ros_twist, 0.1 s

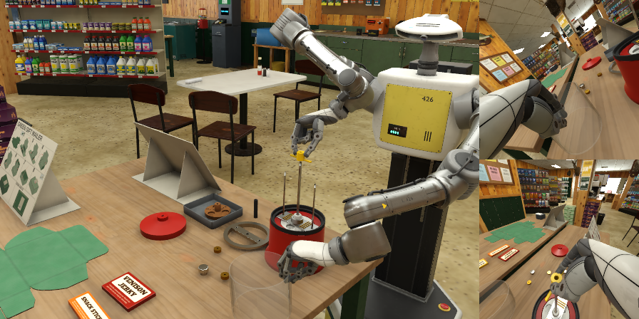R 586 -167 369, 52 4 -85, 7 -100 0, 8, tips 16 34 134, 17 68 135, 7 49 68, -11 47 60. L 834 -32 135, 12 -34 -93, -32 87 -36, 0, tips 17 -43 133, 26 -58 135, 7 -56 135, -11 -47 60. Base. Camera 1569 411 794, -72 -59 -37, -64 77 0

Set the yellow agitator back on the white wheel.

right_twist: {linear: {x: -0.001, y: 0.000, z: -0.019}, angular: {x: 0.00, y: 0.00, z: 0.00}}
right_gripper: {position: 0.000}
right_thumb: {thumb_x: 0.000, thumb_y: 0.000, thumb_z: 0.000}
right_index: {index_x: 0.000, index_y: 0.000, index_z: 0.000}
right_middle: {middle_x: 0.000, middle_y: 0.000, middle_z: 0.000}
right_ring: {ring_x: 0.000, ring_y: 0.000, ring_z: 0.000}
left_twist: {linear: {x: 0.000, y: 0.000, z: 0.000}, angular: {x: 0.00, y: 0.00, z: 0.00}}
left_gripper: {position: 0.000}
left_thumb: {thumb_x: 0.000, thumb_y: 0.000, thumb_z: 0.000}
left_index: {index_x: 0.000, index_y: 0.000, index_z: 0.000}
left_middle: {middle_x: 0.000, middle_y: 0.000, middle_z: 0.000}
left_ring: {ring_x: 0.000, ring_y: 0.000, ring_z: 0.000}
cmd_vel: {linear: {x: 0.000, y: 0.000}, angular: {z: 0.00}}
